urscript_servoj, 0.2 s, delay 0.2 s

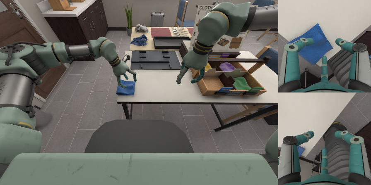R joints 128 44 -125 115 -93 87 29, 438 -232 180, 0 1 -100, -100 -8 0, 64, tips 0 -41 147, 34 20 147, -35 20 147. L joints 92 32 -98 95 -98 75 -55, 516 67 72, -2 -37 -93, -6 -93 37, 68, tips 0 42 147, 36 -21 147, -36 -21 147. Torso joints 352. Base. Head 0 54. Camera 99 0 526, 58 0 -81, 0 -100 0
servoj([2.2405, 0.7655, -2.1871, 2.0064, -1.6266, 1.5151, 0.5107]) # right
rq_move(140) # right
set_thumb([0.000, -0.041, 0.147]) # right
set_index([0.034, 0.020, 0.147]) # right
set_middle([-0.035, 0.020, 0.147]) # right
servoj([1.5994, 0.5652, -1.7171, 1.6661, -1.7140, 1.3091, -0.9637]) # left
rq_move(133) # left
set_thumb([0.000, 0.042, 0.147]) # left
set_index([0.036, -0.021, 0.147]) # left
set_middle([-0.036, -0.021, 0.147]) # left
set_torso([0.352])
set_base([0.000, 0.000, 0.0000])
set_head([0.0015, 0.9426])

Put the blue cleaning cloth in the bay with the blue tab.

rq_move(139) # right
set_thumb([0.000, -0.040, 0.147]) # right
set_index([0.035, 0.020, 0.147]) # right
set_middle([-0.034, 0.020, 0.147]) # right
servoj([1.5516, 0.7430, -1.6529, 1.6724, -1.5959, 1.2894, -1.1659]) # left
rq_move(130) # left
set_thumb([0.000, 0.043, 0.147]) # left
set_middle([-0.036, -0.022, 0.147]) # left
set_base([0.000, 0.000, 0.0004])
